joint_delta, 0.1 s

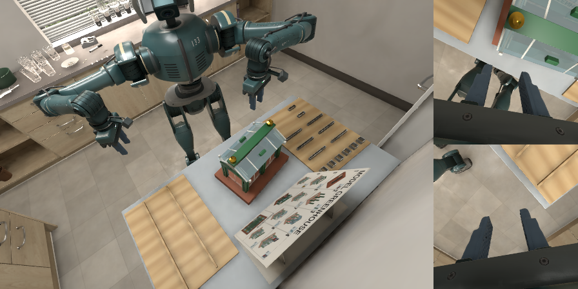R joints 97 74 -78 118 -79 106 -29, 371 -330 1092, 0 0 -100, 96 -27 0, 40. L joints 100 48 -82 112 102 -102 -83, 405 184 1099, 1 0 -100, 51 -86 0, 38. Torso joints 424. Base. Camera 907 -94 1641, -58 11 -81, 36 93 -13

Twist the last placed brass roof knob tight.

R499501499501499498500500 L524498488537528514716500 T501 B500500500
